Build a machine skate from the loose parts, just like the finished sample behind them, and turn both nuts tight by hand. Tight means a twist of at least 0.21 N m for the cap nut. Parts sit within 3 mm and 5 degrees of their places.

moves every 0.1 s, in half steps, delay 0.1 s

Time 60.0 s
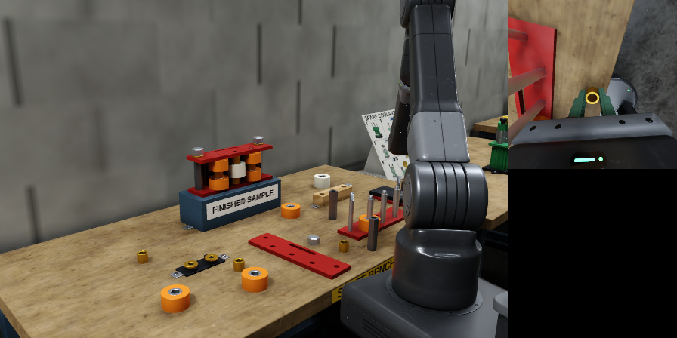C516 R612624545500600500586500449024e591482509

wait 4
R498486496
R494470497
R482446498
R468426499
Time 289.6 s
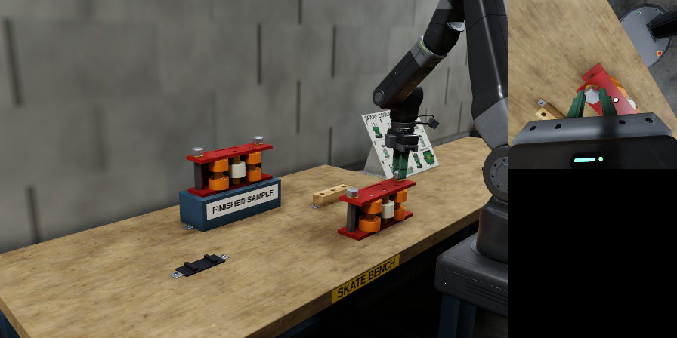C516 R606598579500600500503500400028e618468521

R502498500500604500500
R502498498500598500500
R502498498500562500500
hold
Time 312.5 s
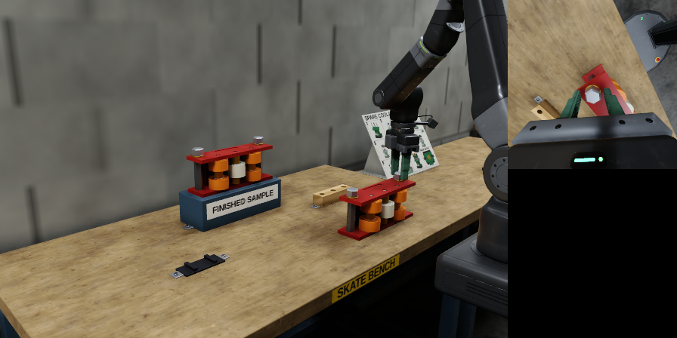C516 R606597579500600500521500402044e618468521

R505442484
R511436467
R516436452
R521440438
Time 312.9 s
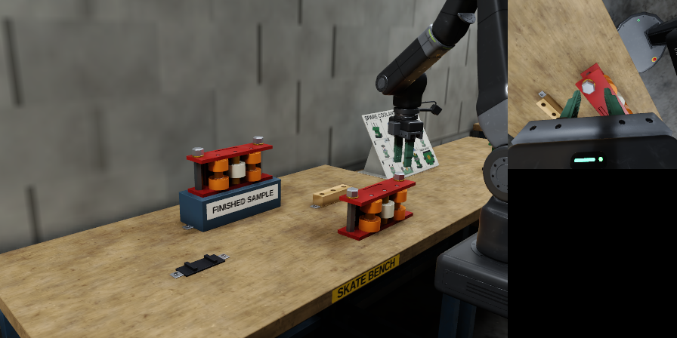C516 R607586575500600500522500402044e623463510

R524444430
R522450434
R519458442
R512472459
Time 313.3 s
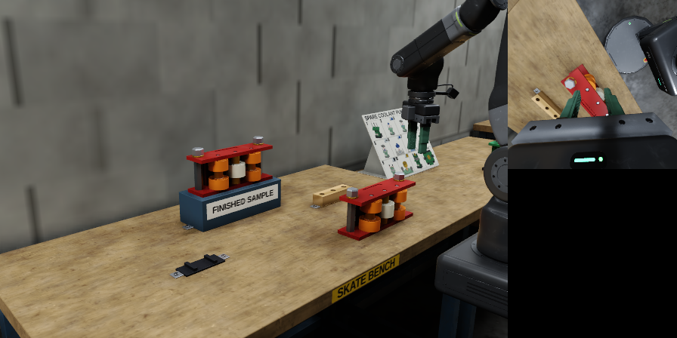C516 R612574561500600500521500402044e633459491

R508484475
R503492490
hold
hold
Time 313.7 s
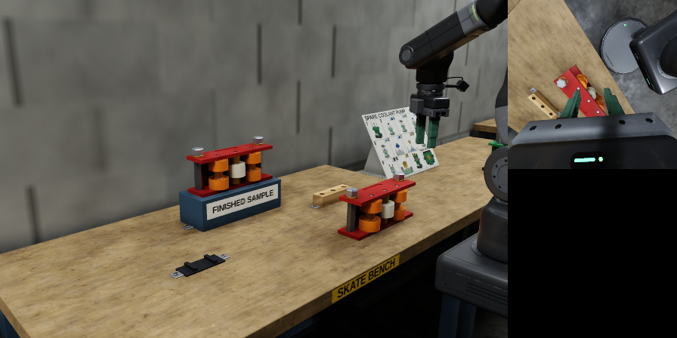C516 R614569555500600500521500402044e637458483

hold
hold
hold
hold
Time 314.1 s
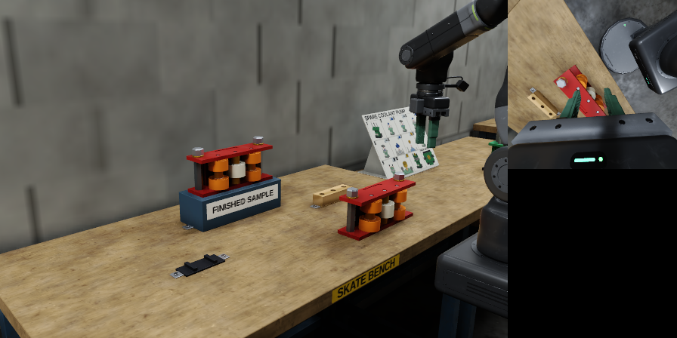C516 R614569555500600500521500402044e637458483

hold
hold
hold
hold
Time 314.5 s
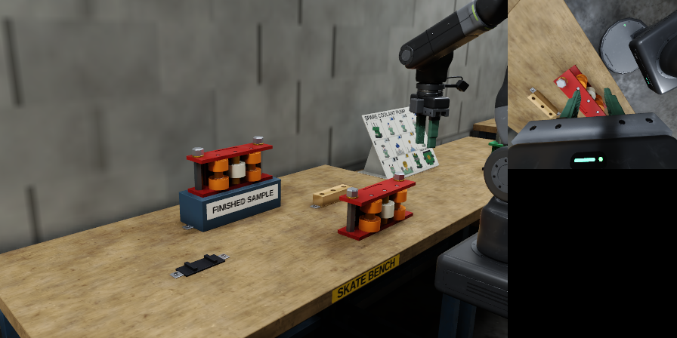C516 R614569555500600500521500402044e637458483

hold
hold
hold
hold
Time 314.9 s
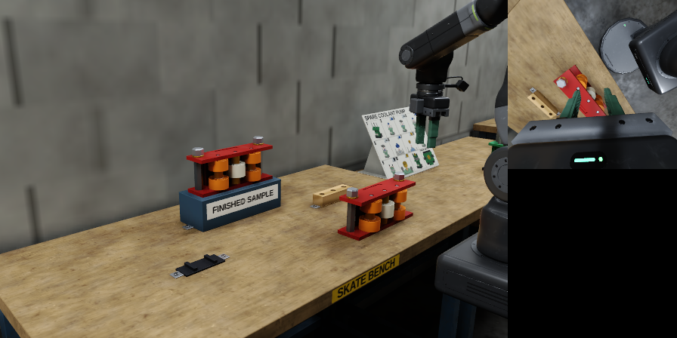C516 R614569555500600500521500402044e637458483

done
